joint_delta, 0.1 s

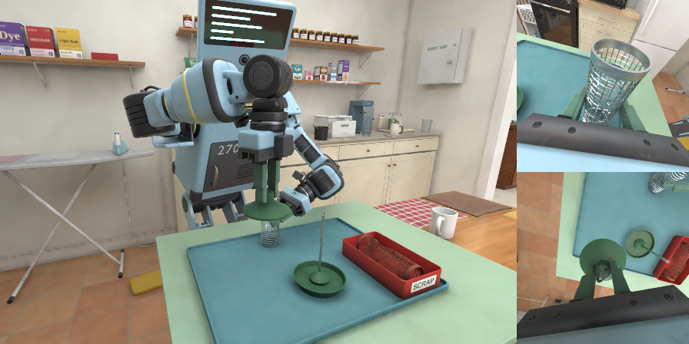R joints 120 32 -82 61 -90 104 -165, 625 -278 268, -1 0 -100, -26 97 0, 27. L joints 65 19 -59 97 -88 55 -52, 416 -99 92, -17 -89 -42, -98 19 0, 54. Torso joints 433. Base. Camera 1006 -586 439, -77 58 -25, 60 80 0

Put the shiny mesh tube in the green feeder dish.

R500500500500500500500473 L523504506526498509540490 B500500500
